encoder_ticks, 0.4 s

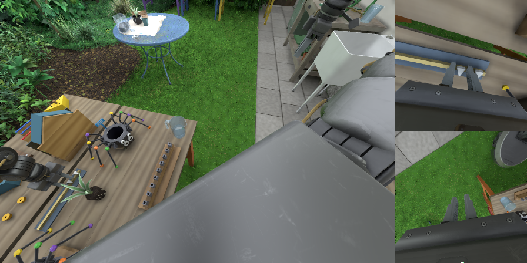R joints -15 129 -16 76 -56 48 -119, 395 -704 426, 12 7 -99, -54 84 0, 16. L joints 74 40 -105 57 -63 5 -24, 564 447 35, -3 -3 -100, 73 -68 0, 27. Torso joints 835. Base. Camera 110 -36 717, 46 -28 -84, -51 -86 0
1881,3514,1862,2917,1415,2599,690,16,2893,2507,848,2702,1334,2106,1779,27,835,0,0,2048

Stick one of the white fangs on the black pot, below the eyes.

1881,3514,1862,2917,1415,2599,689,16,2894,2506,847,2697,1331,2112,1776,10,835,0,0,2048
